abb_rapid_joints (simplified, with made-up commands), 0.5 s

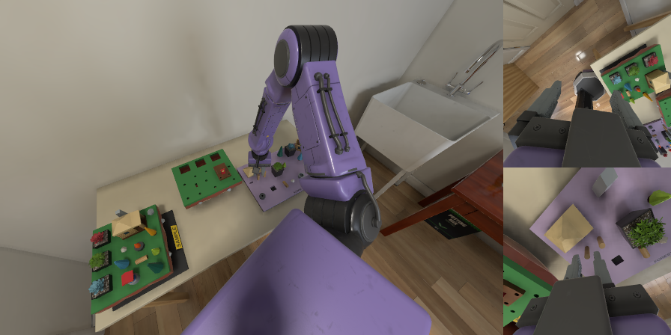R joints 135 22 -16 114 -8 -20 37, 399 -401 76, 0 0 -100, -72 -69 0, 26. L joints 153 85 46 117 54 132 -167, 400 390 341, 0 0 -100, 50 -87 0, 94. Torso joints 831. Base. Head -45 53. Camera 102 -53 718, 42 -43 -80, -71 -70 0
T_ROB_R: MoveAbsJ [135.4,22.3,-15.8,114.2,-7.9,-20.4,36.8], v10, fine, tool0;
T_ROB_R: g_MoveTo 25.7;
T_ROB_L: MoveAbsJ [152.8,84.7,46.2,116.6,54.5,132.1,-167.1], v10, fine, tool0;
T_ROB_L: g_MoveTo 94.0;
Set_torso [830.6];
Set_base [0.0,0.0,0.0];
Set_head [-45.4,53.0];

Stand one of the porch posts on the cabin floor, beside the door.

T_ROB_R: MoveAbsJ [129.9,23.1,-14.1,112.0,-8.5,-17.0,36.0], v60, fine, tool0;
T_ROB_L: MoveAbsJ [152.9,84.8,46.2,116.7,54.4,132.2,-167.2], v10, fine, tool0;
